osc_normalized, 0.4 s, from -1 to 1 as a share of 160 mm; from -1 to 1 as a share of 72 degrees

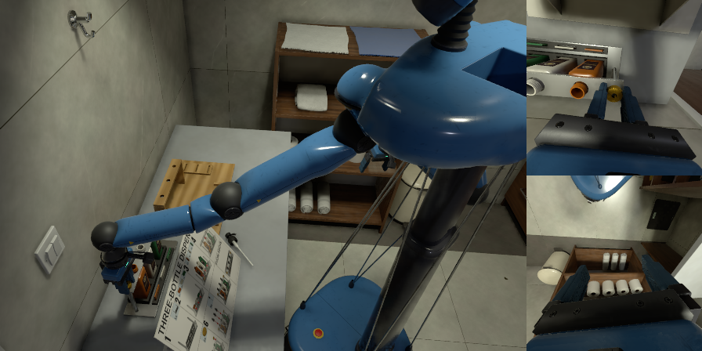R 250 -231 959, 24 -2 -97, 45 89 9, 94. L 359 783 981, 0 0 -100, -65 76 0, 27. Base. Camera -352 888 1979, 56 -49 -67, -64 -77 2

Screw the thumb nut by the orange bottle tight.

[0.000, 0.000, 0.000, 0.000, 0.000, 0.000, -1.00, 0.001, -0.005, 0.002, 0.001, 0.000, -0.650, 1.00, 0.000, 0.000, 0.000]
